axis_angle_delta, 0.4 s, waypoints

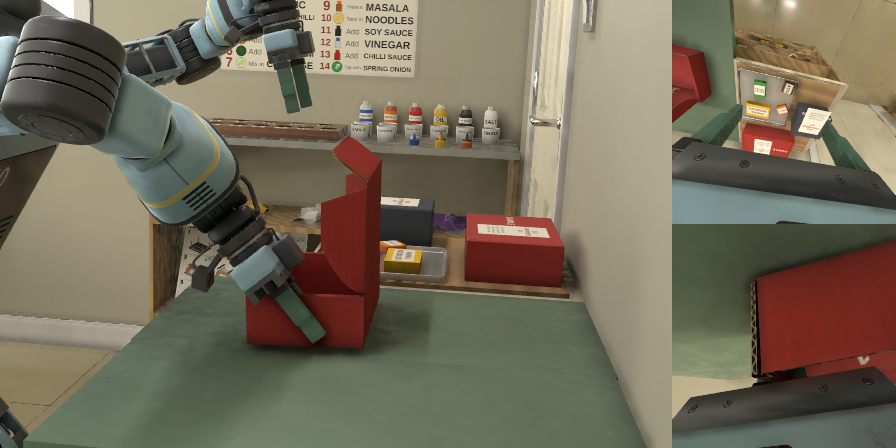R 572 -127 829, 65 1 -76, -1 100 0, 9. L 460 355 1066, 26 0 -97, 1 100 0, 110. Base. Camera 734 -1217 1192, -13 97 -20, 99 14 4

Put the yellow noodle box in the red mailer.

right position: -0.1 0.0 -0.9; gripper: 2.0
left position: 0.0 0.0 0.0
base: 0.0 0.0 0.0
